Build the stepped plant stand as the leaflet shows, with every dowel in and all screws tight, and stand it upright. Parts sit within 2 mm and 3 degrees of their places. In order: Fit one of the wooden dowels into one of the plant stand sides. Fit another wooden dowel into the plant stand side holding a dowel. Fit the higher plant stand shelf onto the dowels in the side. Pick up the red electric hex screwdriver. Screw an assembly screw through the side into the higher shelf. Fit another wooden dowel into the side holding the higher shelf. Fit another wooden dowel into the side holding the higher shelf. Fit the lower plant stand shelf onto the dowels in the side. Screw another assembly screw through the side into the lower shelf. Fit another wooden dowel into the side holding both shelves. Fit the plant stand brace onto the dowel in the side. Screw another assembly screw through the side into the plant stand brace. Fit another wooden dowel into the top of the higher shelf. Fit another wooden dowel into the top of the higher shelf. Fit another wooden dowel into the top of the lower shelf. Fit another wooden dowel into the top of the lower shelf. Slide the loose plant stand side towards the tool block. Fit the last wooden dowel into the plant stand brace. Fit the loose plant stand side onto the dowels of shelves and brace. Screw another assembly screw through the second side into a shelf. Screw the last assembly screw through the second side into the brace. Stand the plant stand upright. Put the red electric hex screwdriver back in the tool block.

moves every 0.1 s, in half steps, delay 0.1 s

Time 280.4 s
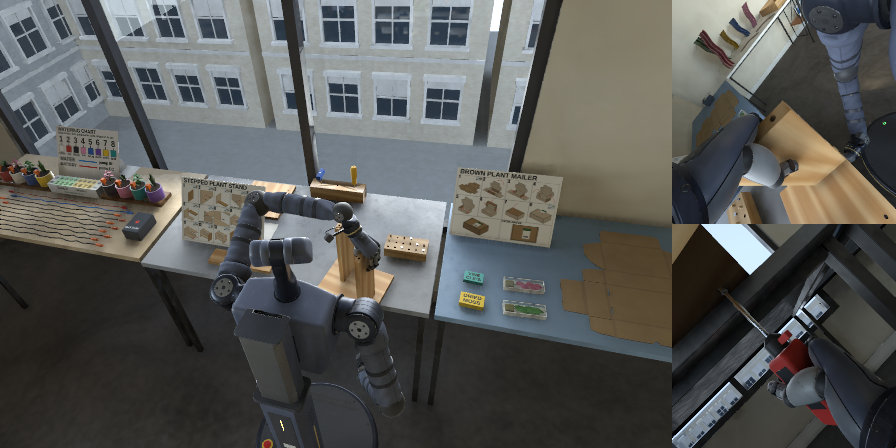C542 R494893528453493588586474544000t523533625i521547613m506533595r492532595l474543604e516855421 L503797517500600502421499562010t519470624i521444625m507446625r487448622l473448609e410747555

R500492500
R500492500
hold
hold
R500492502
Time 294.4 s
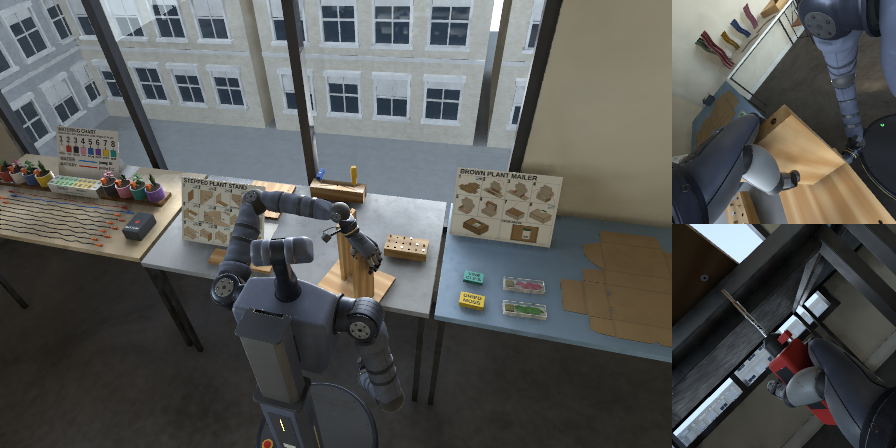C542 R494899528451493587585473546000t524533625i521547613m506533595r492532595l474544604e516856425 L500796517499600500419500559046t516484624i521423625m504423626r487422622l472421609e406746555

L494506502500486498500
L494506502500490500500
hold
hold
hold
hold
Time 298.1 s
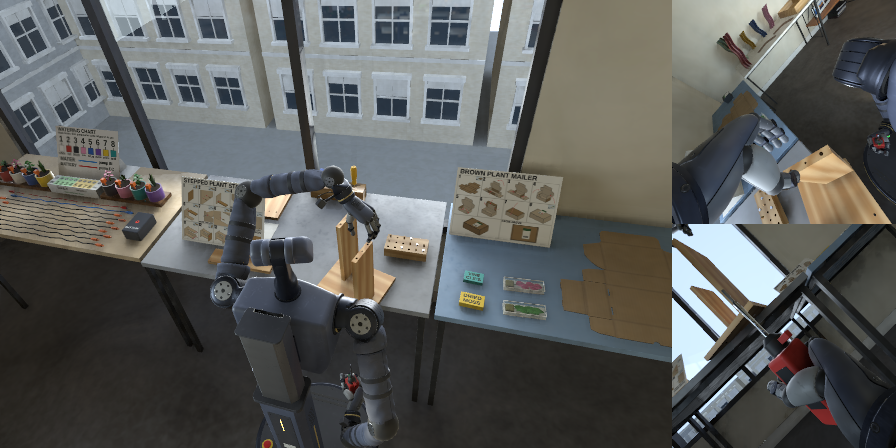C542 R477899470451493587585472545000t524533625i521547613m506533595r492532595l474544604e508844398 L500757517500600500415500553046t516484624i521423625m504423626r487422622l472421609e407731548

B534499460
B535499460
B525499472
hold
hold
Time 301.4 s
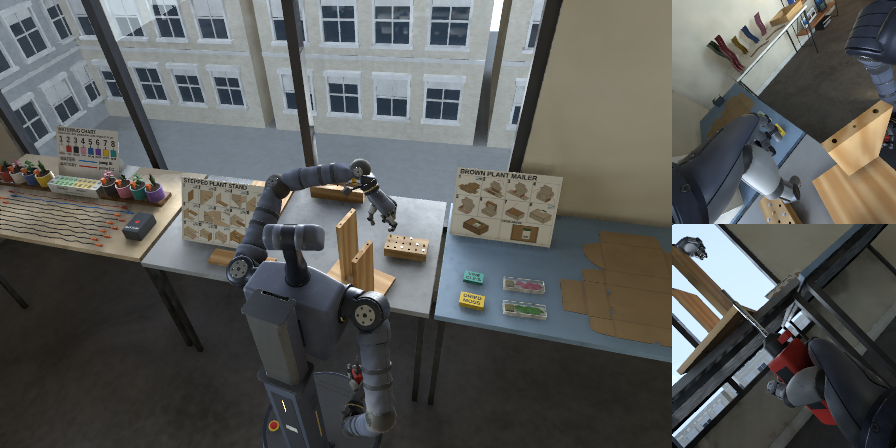C542 R485899480462493592590473535000t524533625i521547613m506533595r492532595l474544604e507844404 L520773543497600492422502562032t516487613i516424609m507456574r490460566l479461560e429745570

L536550587494494505500t501490496i502512500
L534548587496492504500t502489499i501507500
L530548588498488502500t501491500i501505500
L526552586500486502500t501493500i500502500
L522558582504484502500t499500500i500503499
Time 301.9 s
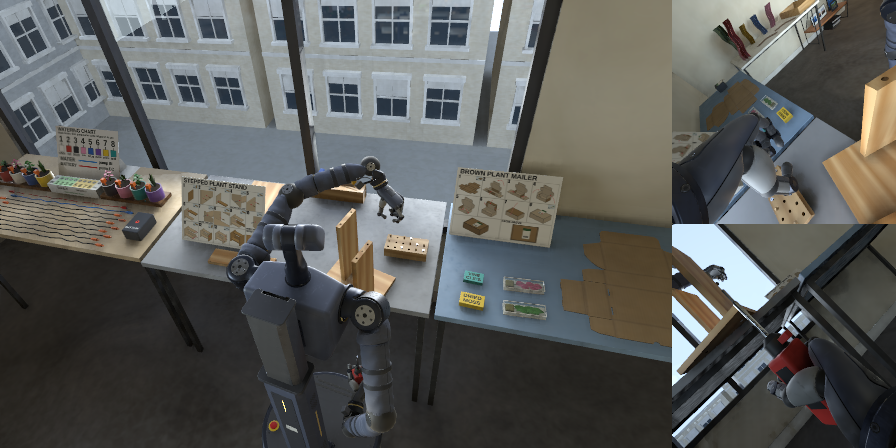C542 R485899480462493592590473535000t524533625i521547613m506533595r492532595l474544604e507844404 L529786566494599487417502556012t517473606i518435608m507456574r490460566l479461560e440756569

L517568575506482499500t500495497i502512495m500500498r500500498l500500498
L512574569508482497500t500499500i500501500m499500500r499500500l501500500
L508580564508482497500t501493498i501506498m500500499r500500499l500500499
L506584560508484497500t500501502i499494503m500500501r500500501l500500501
L503588554510484497500
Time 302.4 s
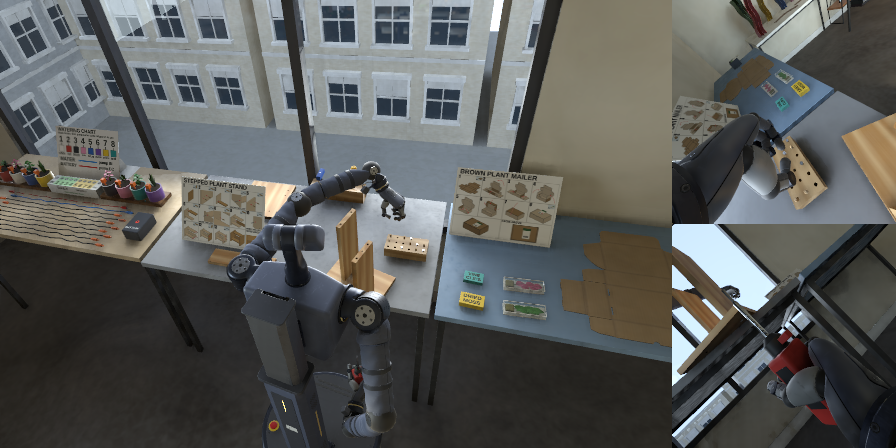C542 R485899480462493592590473535000t524533625i521547613m506533595r492532595l474544604e507844404 L532806586496600491409500542003t518467605i519441606m506456573r490460565l479461559e443767570

L501592550510486497500t500503501
L498592548508486497500
L498590546508486497500
L500580538508490497500
L501564530506492497500
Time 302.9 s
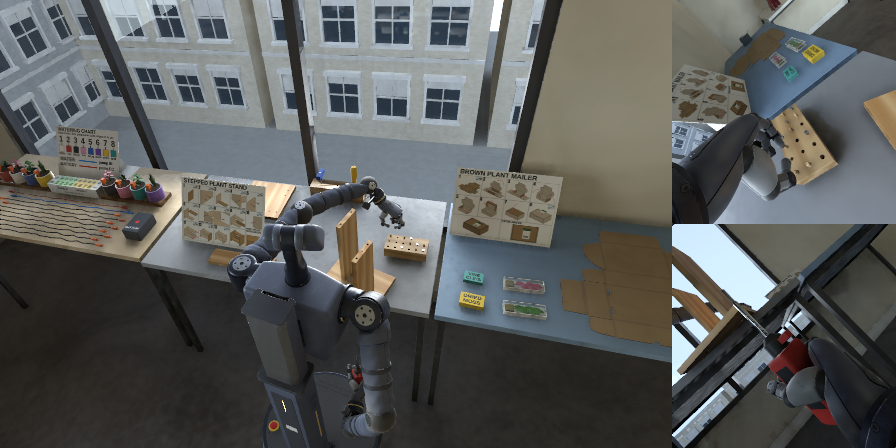C542 R485899480462493592590473535000t524533625i521547613m506533595r492532595l474544604e507844404 L532831599499600498405500530008t518469606i518437608m507456574r490460566l478461560e443779570

L500538518
hold
hold
hold
hold
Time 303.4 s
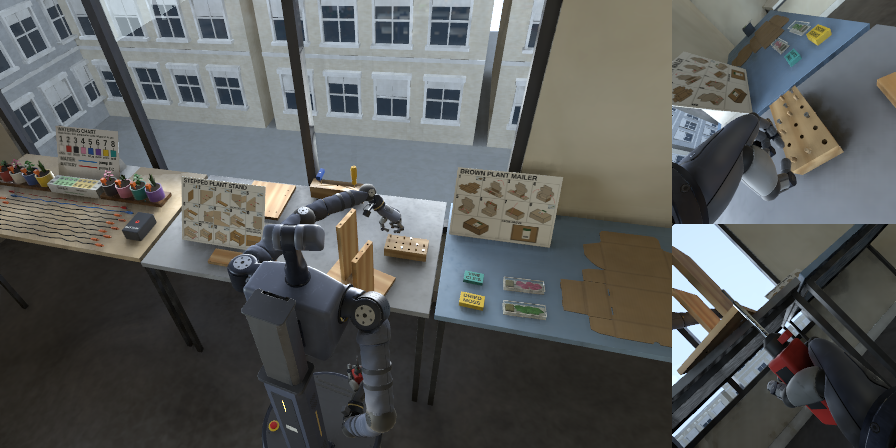C542 R485899480462493592590473535000t524533625i521547613m506533595r492532595l474544604e507844404 L533838602500600500404500527008t518470606i518437608m507456574r490460566l478461560e444782570

hold
L500514500
L500528500
L500532500
L500526500
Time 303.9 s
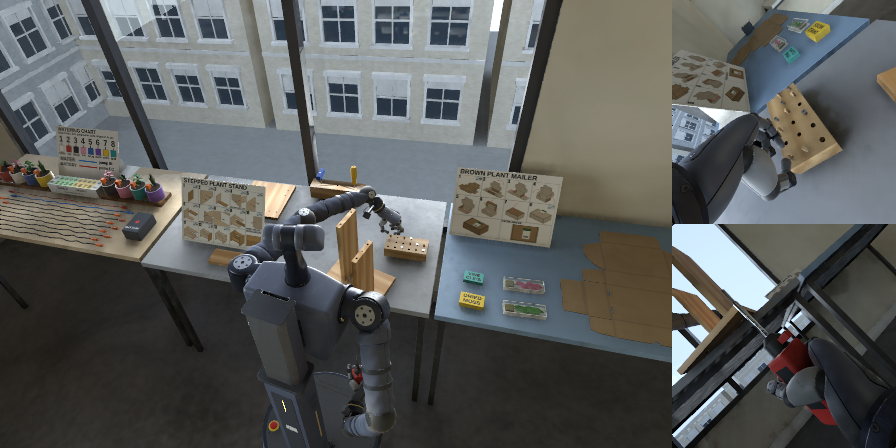C542 R485899480462493592590473535000t524533625i521547613m506533595r492532595l474544604e507844404 L533842602500600500404500527008t518470606i518437608m507456574r490460566l478461560e445785569

L500514500
hold
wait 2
Lt500495500i500505500
hold
Li501505500
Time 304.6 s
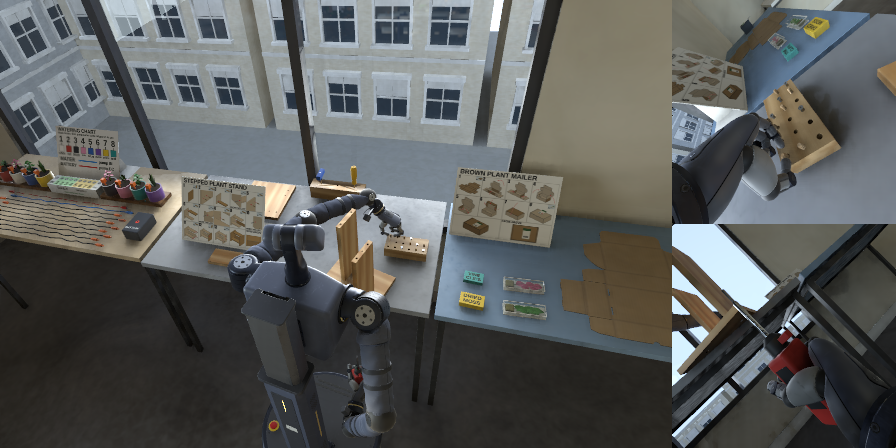C542 R485899480462493592590473535000t524533625i521547613m506533595r492532595l474544604e507844404 L533844602500600500404500527005t518468606i518439608m507456574r490460566l478461560e446786569

Li501505500
Lt500499500i501505500
Lt500499500i500505500
Lt500498500i500503500
Lt500500499i500501499
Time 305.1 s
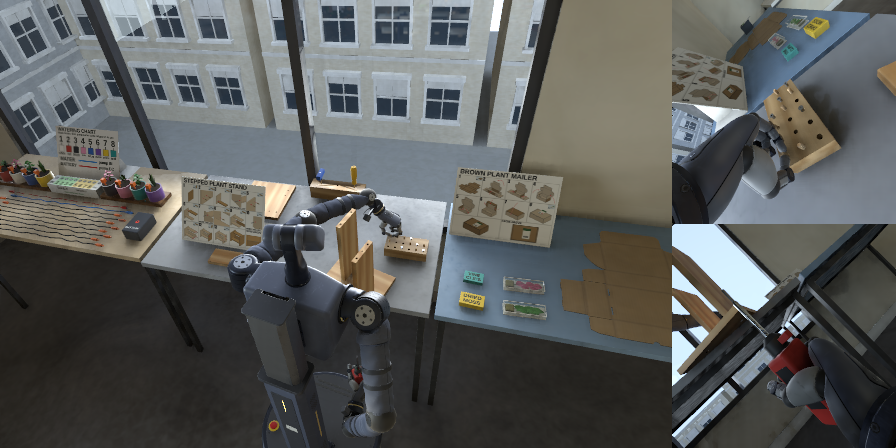C542 R485899480462493592590473535000t524533625i521547613m506533595r492532595l474544604e507844404 L533844602500600500404500527000t518465606i519445608m507456574r490460566l478461560e446786569

Lt501498498i501503497m500500497r500500497l501500498
hold
Lt500496498i500504498m500500497r500500497l501500497
Li500504499m500500497r500500497
Lt499497500i500503500m500500497r500500497l500500498
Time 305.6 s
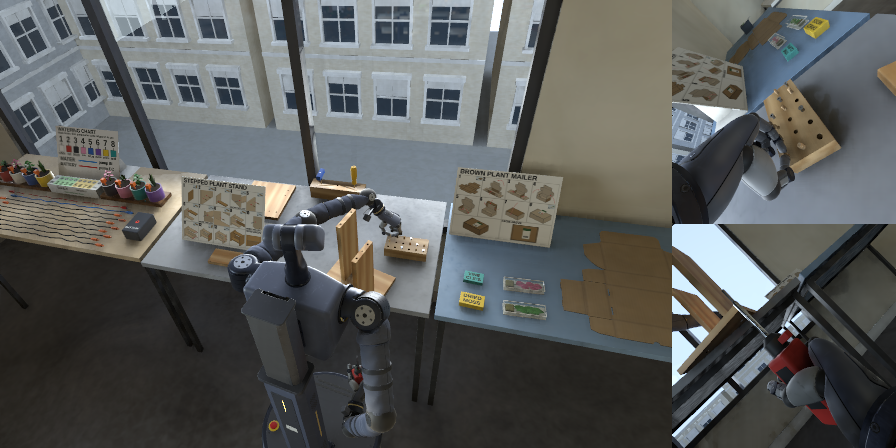C542 R485899480462493592590473535000t524533625i521547613m506533595r492532595l474544604e507844404 L533844602500600500404500527000t518465606i519446607m507456571r490460563l479460557e446786569

Lt500498499i500502499m500500497l500500498
Lr500499498l500499498
hold
Lr500499500
hold
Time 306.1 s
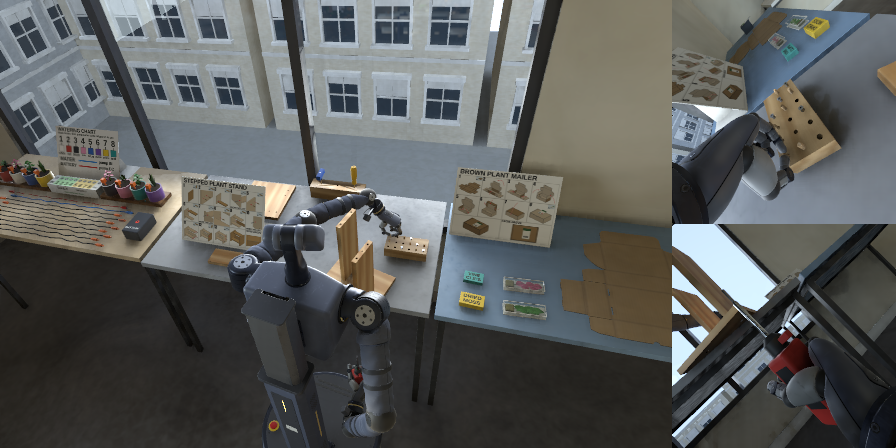C542 R485899480462493592590473535000t524533625i521547613m506533595r492532595l474544604e507844404 L533844602500600500404500527000t517465606i519446608m507456568r490459560l479459554e446786569

hold
hold
L500484500
L500464500
L498442500
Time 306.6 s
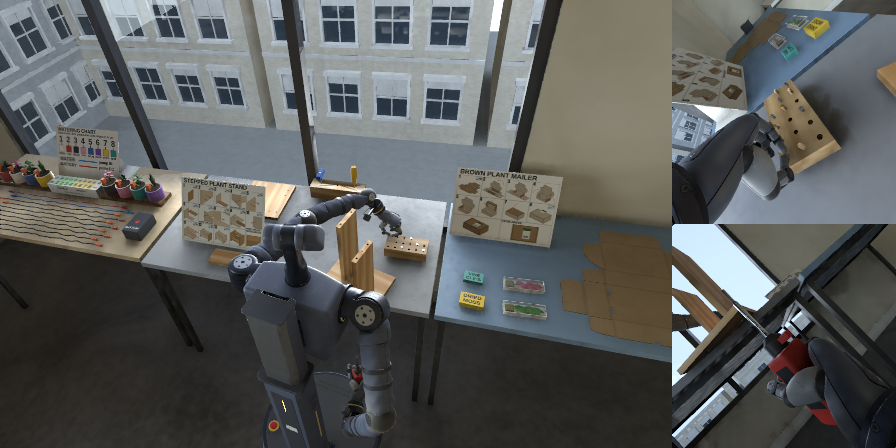C542 R485899480462493592590473535000t524533625i521547613m506533595r492532595l474544604e507844404 L533842602500600500404500527000t517465606i519446608m507456568r490459560l479459554e445784569

L490436499500502500500
L453450496500512500500
L415474494500522500500
L391492492500528500500
L386498487498532500500
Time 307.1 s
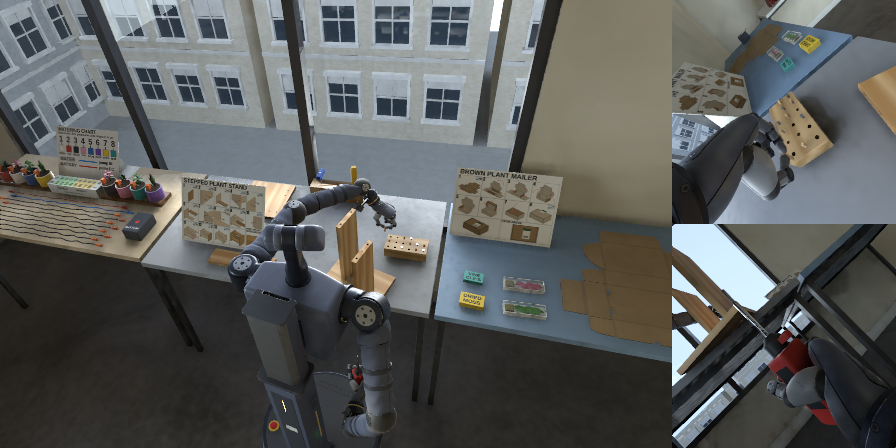C542 R485899480462493592590473535000t524533625i521547613m506533595r492532595l474544604e507844404 L521830601500600501407500537000t517465606i519446608m507456568r490459560l479459554e427777578

L390500480498532500500t500497499i500503499
L391502476498532500500i501503499m500500499r500499499
L389502472498532500500t501496499i501504498m500500498r499499498l500500499
L391502468498532500500t501495498l500500498
L394502462498532500500i501505497m500499498r500499498l500499498
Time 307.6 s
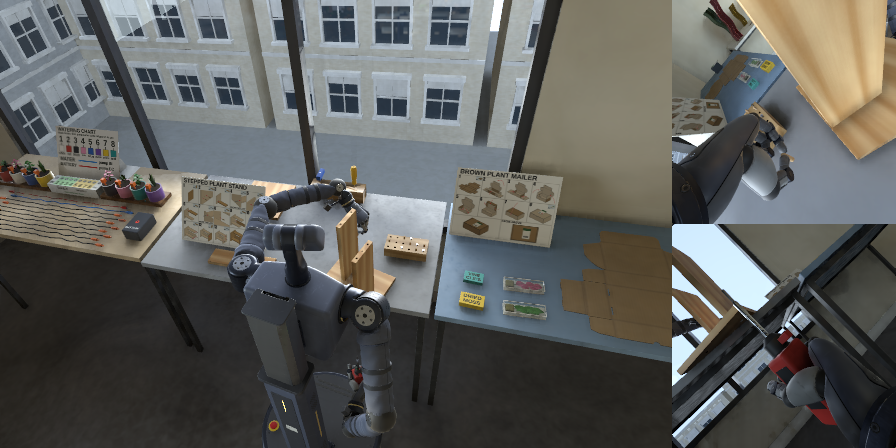C542 R485899480462493592590473535000t524533625i521547613m506533595r492532595l474544604e507844404 L491830595501600501422500562000t518464606i519446608m507456566r490458559l479459554e399777583

L397504453498534502500m500499498r500499498
L402506445498534502500
L408508436498532502500
L417510425498532500500
L428512416498532500500e440500483
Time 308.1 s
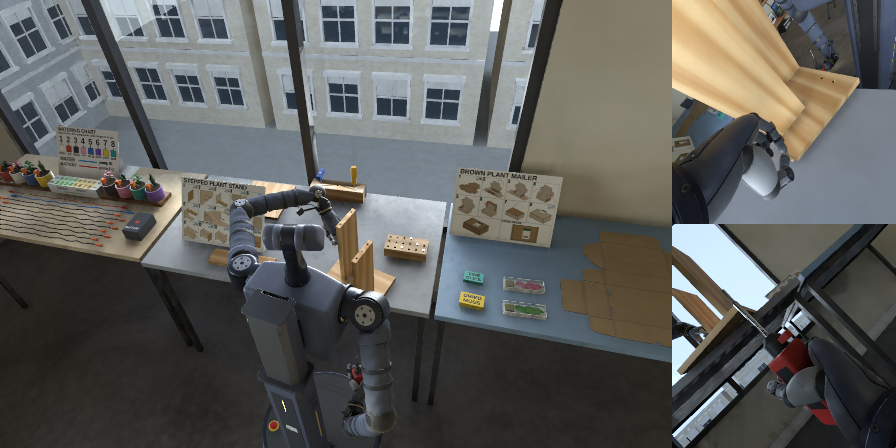C542 R485899480462493592590473535000t524533625i521547613m506533595r492532595l474544604e507844404 L465831581500600501444500583000t518464606i519446608m507455564r490457557l478458552e378778580

L443516407498530502500
L458520399498526502500
L478524394498522500500
L494526392498520500500
L510530395500518500500
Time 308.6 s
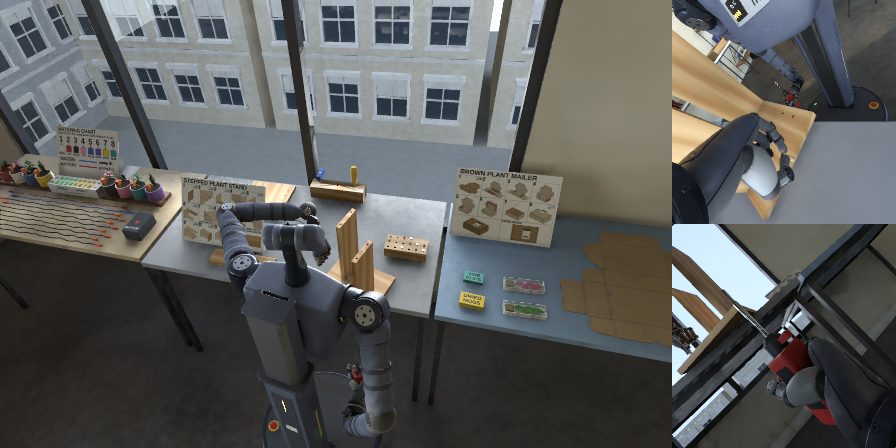C542 R485899480462493592590473535000t524533625i521547613m506533595r492532595l474544604e507844404 L454836555500600500465500594000t518464606i519446608m507455564r490457557l478458552e372780578

L525530399500514500500
L528528413498510500500
L526522433498506500500e553510511
Re500500500 L515512462e531502507
hold
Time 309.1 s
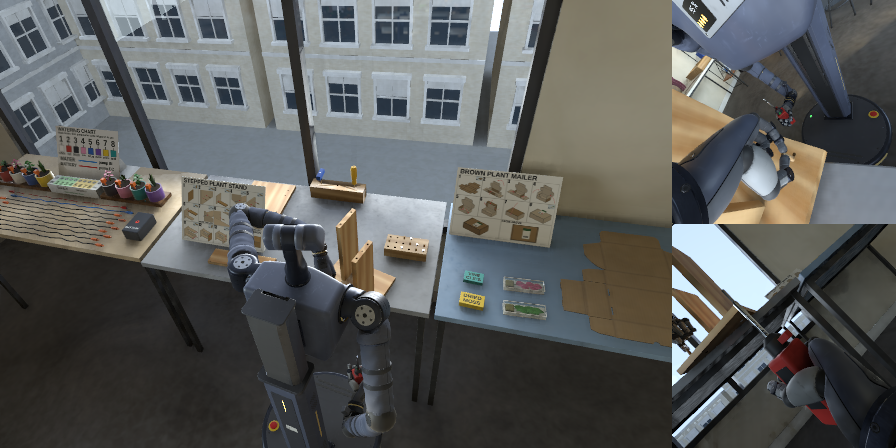C542 R485899480462493592590473535000t524533625i521547613m506533595r492532595l474544604e506843405 L460843532499600500475500597000t518464606i519446608m507455564r490457557l478458552e384782581

Lt500496499i500504498
Lt500498499i500503499m500500501r500500501
Lm500501502r500501502l501501501
Lm500501503l501501502
L500502500t501496498i501504497r500501502
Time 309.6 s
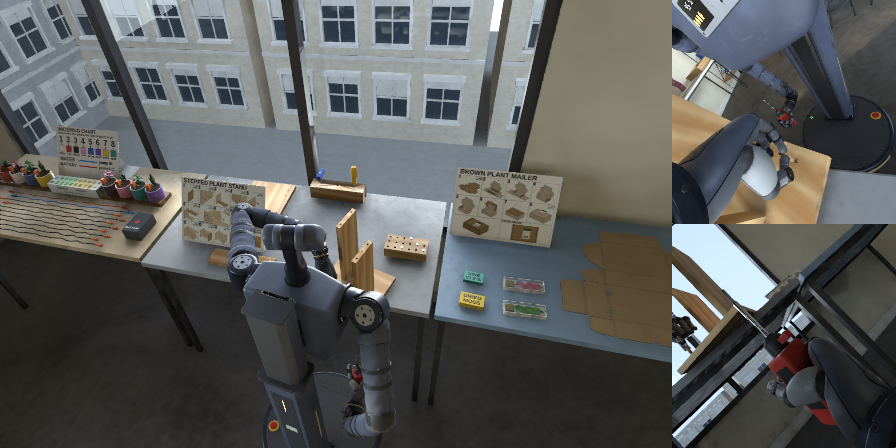C542 R485899480462493592590473535000t524533625i521547613m506533595r492532595l474544604e507844404 L460844531500600500475500597000t517464606i519446609m507456565r490458558l478459552e384783581

L500510500496500498500t501491496i501508495
L500518502492500497500t502486492i503512491m500499500r500500499
L500518502t502484491i503514490m500499498r500499498l500499498
L500514500m500500497
L500508500t502484491m500500497r500499498
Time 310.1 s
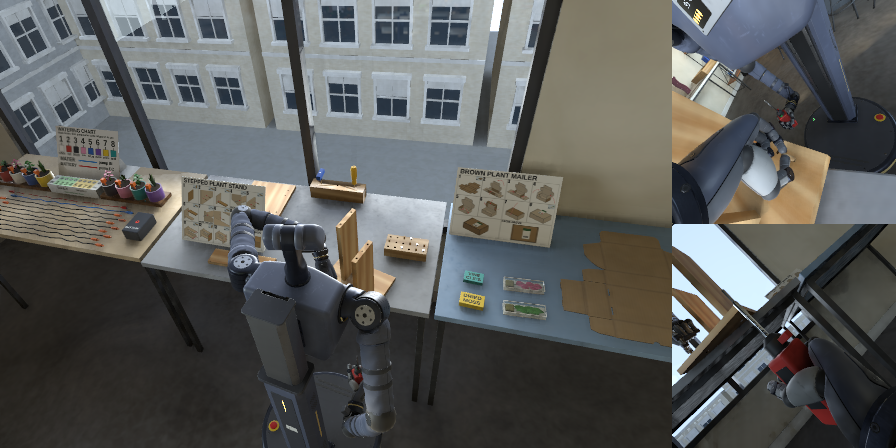C542 R485899480462493592590473535000t524533625i521547613m506533595r492532595l474544604e507843404 L460847532501600496475504597000t518464606i519447608m507456566r490458559l479459554e383786581

Lr500499498l500500499
Lt502481488i503517488l500500499
Lt503478486i504520485m500499499
L500502500t503474481i505523480
L500506500t504472478i506525477
L500512500t505470475i507527474
L500514500
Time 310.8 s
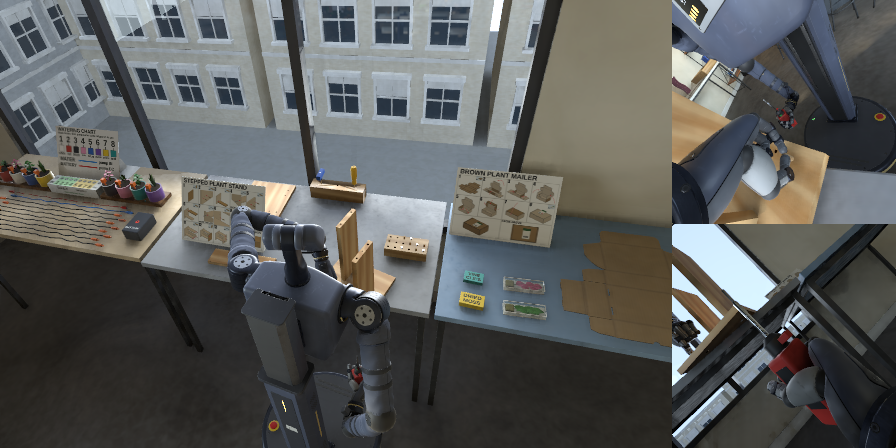C542 R485899480462493592590473535000t524533625i521547613m506533595r492532595l474544604e507843404 L460848532501600496475504597000t518464607i519446608m507455563r490457556l478459551e383786581

L500516500
L502520500
L502522498
L502524498
L502526498
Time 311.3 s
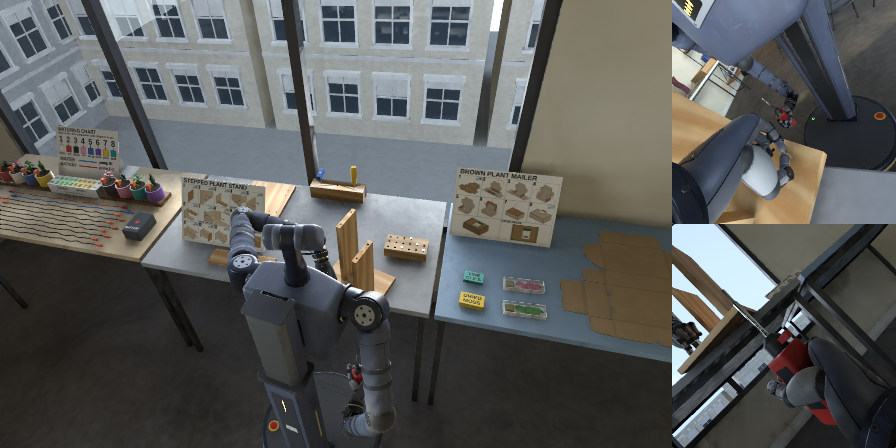C542 R485899480462493592589472535000t524533625i521547613m506533595r492532595l474544604e507843404 L460850532502600497475504597000t518463606i519445608m507455563r490457556l478459551e383787581

L502498500
Lt504472478i507529476
L502498498
hold
hold
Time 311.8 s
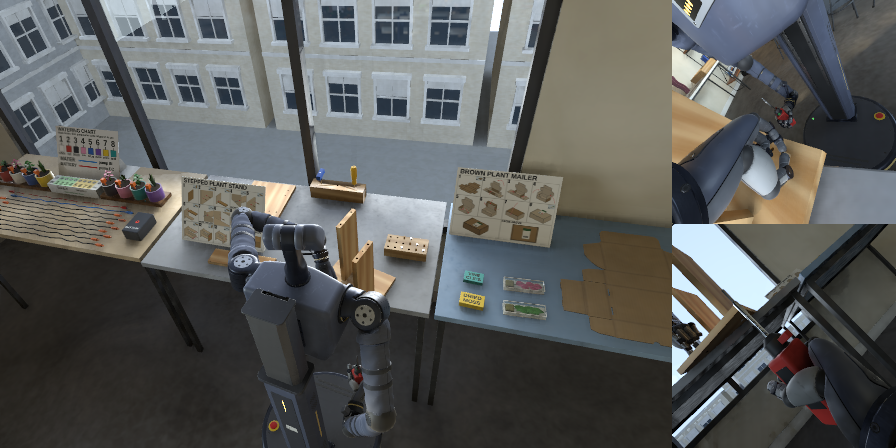C542 R485899480462493592590473535000t524533625i521547613m506533595r492532595l474544604e507844404 L460850532501600496475504597000t518462606i519445609m507455563r490457556l478459551e383787581

hold
L502498496t503479485i505523483
L502494496t501493496i502508496
L500490498t500501500i500499500
L500486498t500502499i499497499
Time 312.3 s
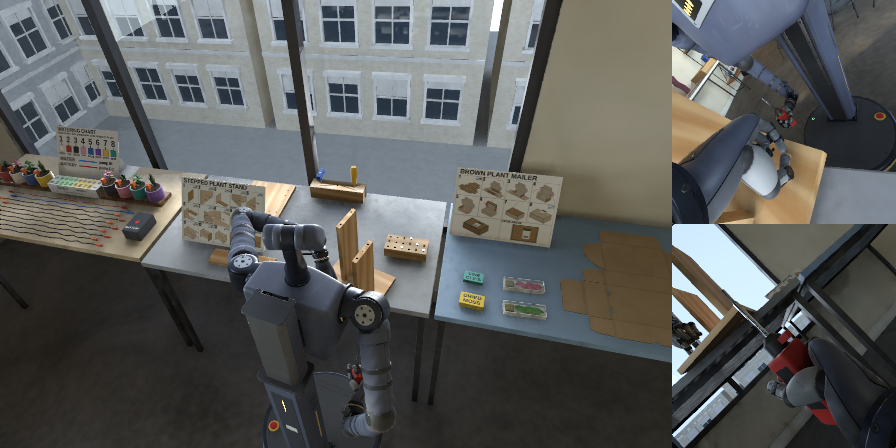C542 R485899480462493592590473535000t524533625i521547613m506533595r492532595l474544604e507843404 L460849532501600496475504597000t518463607i520446609m507455563r490457556l478459551e383787581

L500476500t500503499i499495499
L500470500t500506500i499493500m500501502r500501501l500501501
L500480500t500506501i499493500m500501505r500502504l500501504
Lm500500506l500501503
Lm500500506r500503504l501501506
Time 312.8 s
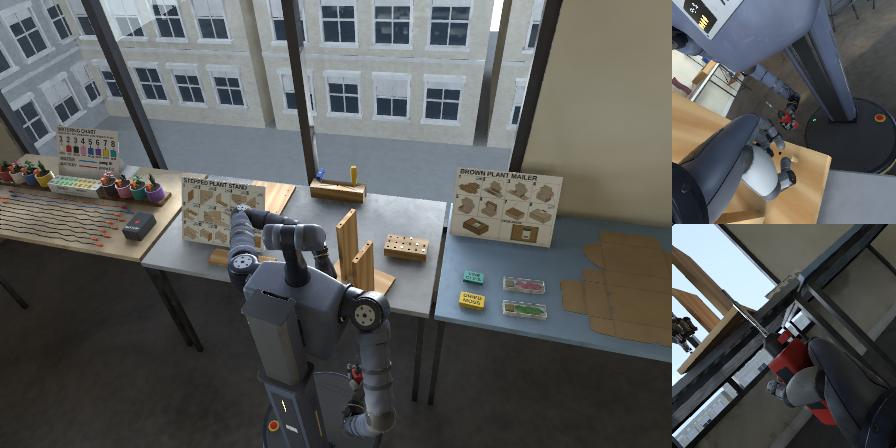C542 R485899480462493592590473535000t524533625i521547613m506533595r492532595l474544604e507843404 L460844531501600496475504597008t518469607i518437608m507456567r490459559l478460554e383785581

Lm499500506r500501505
L496498504500498500500t499500500
L486486527500490500500m500501503r500499503l500500502
L475474551500478498500r500500502
L466470565500470498500m500500501
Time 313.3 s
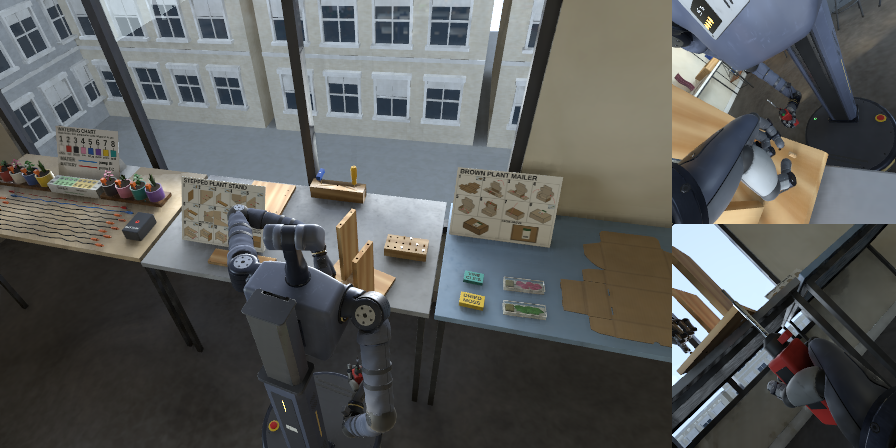C542 R485899480462493592590473535000t524533625i521547613m506533595r492532595l474544604e507843404 L457841537502600496467504594009t517470607i518436608m506457573r490460565l479460559e376783579

L466470569500466500500m500500501
L474472567500464502500
L484476562500464502500
L491480557500464502500
L497482557500464504500
